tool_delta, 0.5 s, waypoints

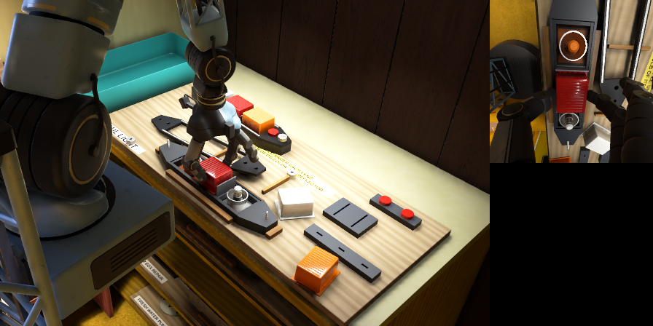R -41 745 983, 3 100 4, 74 -5 68, 50, tips 0 -38 176, 30 95 176, 0 36 178, -30 98 175. Base. Camera 827, 2 60 80, 100 -4 0

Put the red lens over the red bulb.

R501500500500500500513t500492500i500507496m500507500r500506497 B500500500
